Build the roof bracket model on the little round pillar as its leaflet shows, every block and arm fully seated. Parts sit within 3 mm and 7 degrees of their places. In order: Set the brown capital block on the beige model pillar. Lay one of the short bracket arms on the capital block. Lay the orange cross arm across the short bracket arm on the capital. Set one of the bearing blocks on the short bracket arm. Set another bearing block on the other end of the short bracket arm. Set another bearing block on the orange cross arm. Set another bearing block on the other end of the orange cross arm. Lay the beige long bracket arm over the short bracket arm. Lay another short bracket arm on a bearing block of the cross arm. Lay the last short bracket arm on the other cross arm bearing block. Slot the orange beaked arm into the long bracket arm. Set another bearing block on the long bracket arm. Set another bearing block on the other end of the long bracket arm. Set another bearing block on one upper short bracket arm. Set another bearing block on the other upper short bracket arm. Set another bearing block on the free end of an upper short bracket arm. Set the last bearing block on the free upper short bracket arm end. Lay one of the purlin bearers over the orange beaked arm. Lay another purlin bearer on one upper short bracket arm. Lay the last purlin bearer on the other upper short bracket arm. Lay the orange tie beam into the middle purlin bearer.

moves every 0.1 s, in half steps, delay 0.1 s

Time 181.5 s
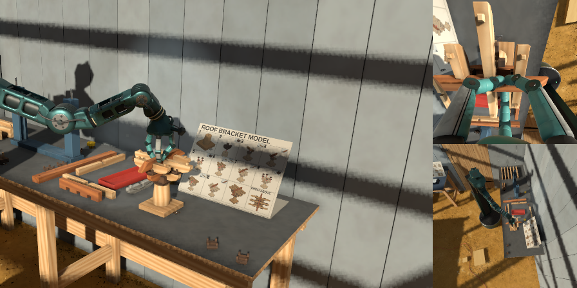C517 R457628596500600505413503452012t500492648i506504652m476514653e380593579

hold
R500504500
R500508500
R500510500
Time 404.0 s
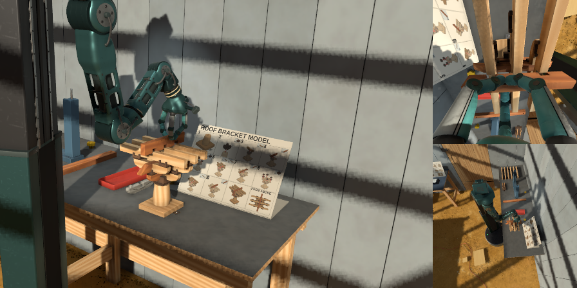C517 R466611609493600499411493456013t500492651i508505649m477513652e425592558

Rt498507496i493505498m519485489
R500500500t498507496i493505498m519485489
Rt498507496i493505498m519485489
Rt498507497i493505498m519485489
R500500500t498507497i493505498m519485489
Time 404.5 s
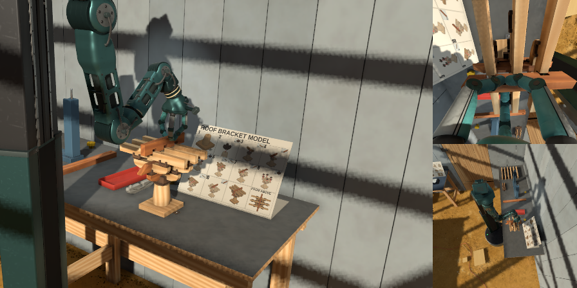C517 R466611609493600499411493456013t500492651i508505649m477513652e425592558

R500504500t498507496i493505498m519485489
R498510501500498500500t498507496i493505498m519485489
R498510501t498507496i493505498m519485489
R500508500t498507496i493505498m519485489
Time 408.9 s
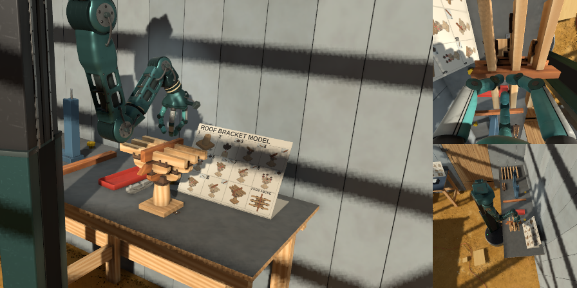C517 R466606609493600499412494453021t500490653i510506652m470517653e426592560

hold
R471494508502490499500t500490500i507504500m513493500
R441488519500482497500t500485500i511507500m508496500
R417482525502474496500t500481500i515509500m501500500
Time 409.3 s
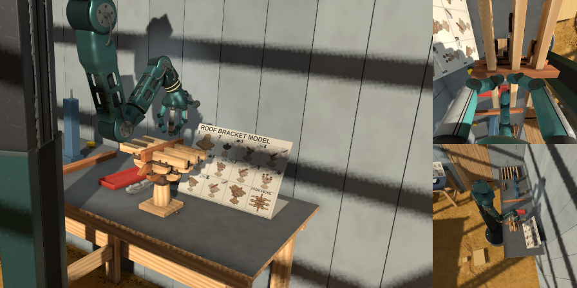C517 R464606609493600499413494452022t500487653i512507652m472516653e426592561

R409482526502472496500t500485500i513508500m494504499
R406484526500470497500
R406486526500470497500
R410496525500472497500
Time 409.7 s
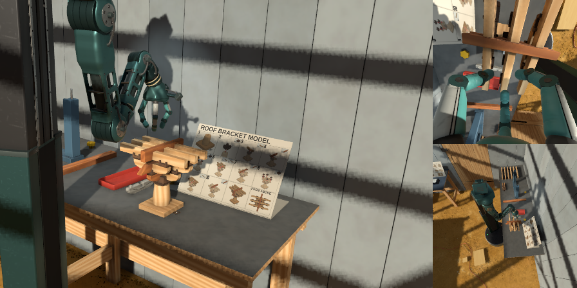C517 R446602615497600499424497436047t500467653i527516652m473516652e421592561

R417510525503474498500
R440528517502476499500
R463538509502480499500
R484528502
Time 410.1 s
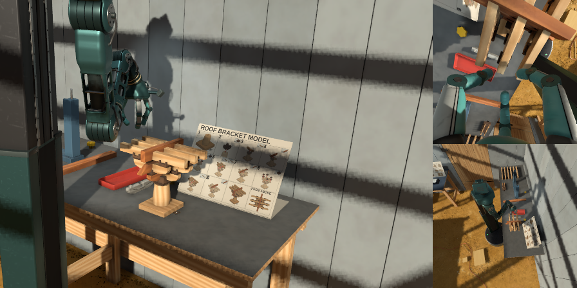C517 R430604619500600500437500422050t500466653i529517652m471517652e416593559

R496512501
hold
hold
R498522501
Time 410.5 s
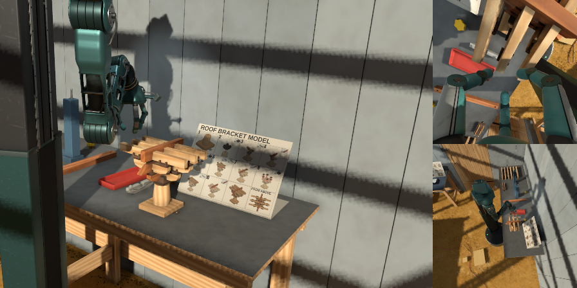C517 R428607620500600500441500420050t500466653i529517652m471517652e415593556

R500546500501498502500
R499554498
R500546497
R499538498
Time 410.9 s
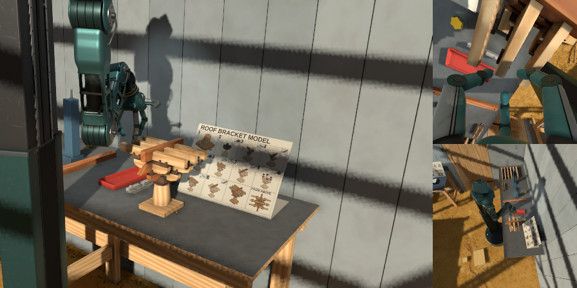C517 R428615620499600500441500419050t500466653i529517652m471517652e415594551

R499532498
R498518497
R498506494
hold
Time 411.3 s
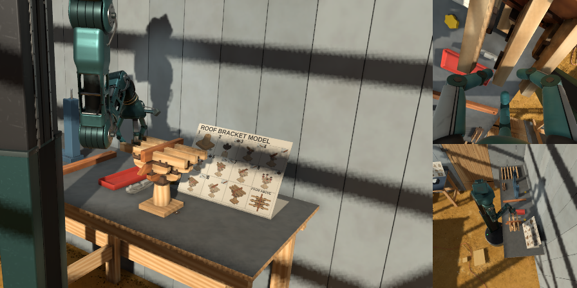C517 R428621619499600500441500419050t500466653i529517652m471517652e415594547

R498500497
R498500497
R498500497
hold
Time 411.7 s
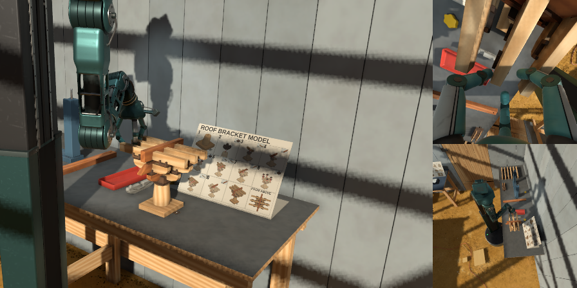C517 R427621619499600500441500419050t500466653i529517652m471517652e415594546

R499500498
hold
Rt500501499
R501500502
R504498505
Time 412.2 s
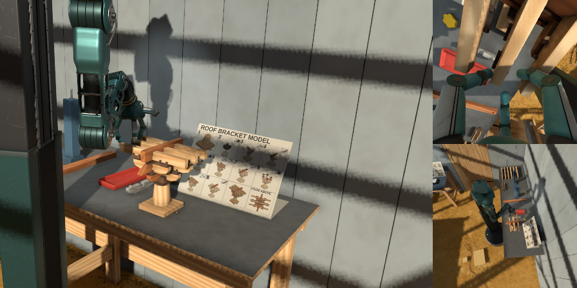C517 R427621618499600500441500419050t500466652i529517652m471517652e415594546

R503490508t500501500
R503478508
R501466504
R501456502t500499500
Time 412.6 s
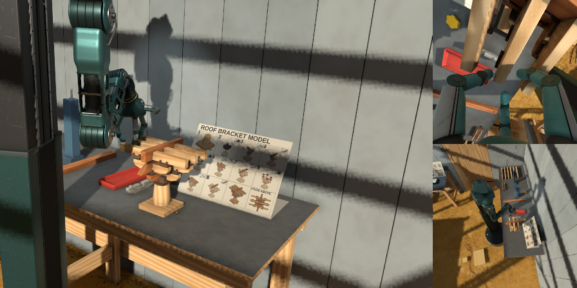C517 R428618620499600500441500419050t500467652i529517652m471517652e415594548

R500448500
R500446500
R500462500
hold
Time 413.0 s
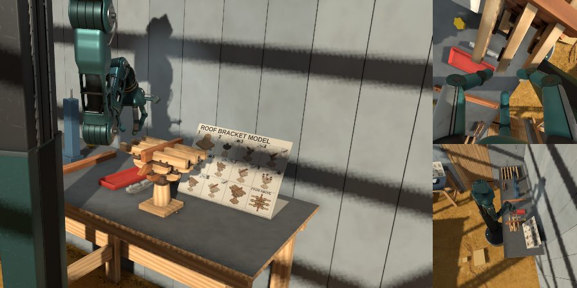C517 R428608620499600501441500419050t500466652i529517652m471517652e415594554

hold
hold
R507492535t500494500i506503500m494503500
R513486571t500488500i511506500m490506500
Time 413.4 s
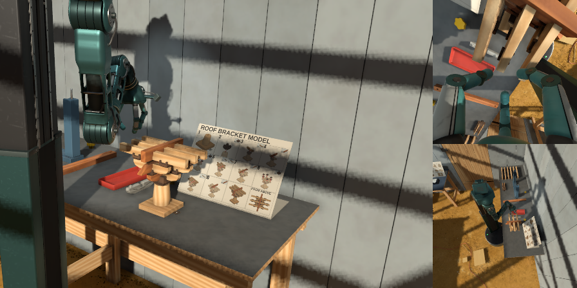C517 R428607620499600500441500419051t500466652i529517652m471517652e415593556

R517480599499500498500t500485500i514508500m486508500
R518480606
R517478609
R516478604
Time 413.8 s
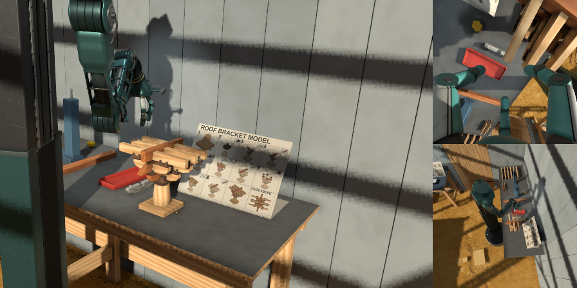C517 R431603640500600499441499419081t500451652i542524652m458524652e417589573

R516480604
R518486606
R518498606
R518512606
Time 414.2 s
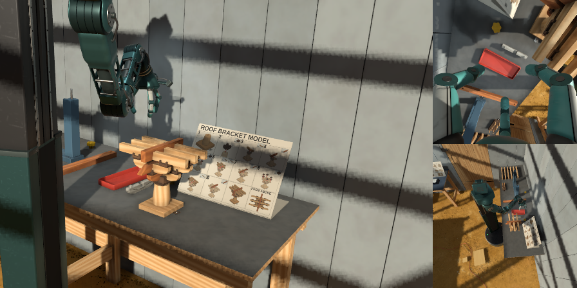C517 R435600661500600499441499419084t500450652i544525652m457525652e419579591

R515536593
R512556577
R507568548
R503564523
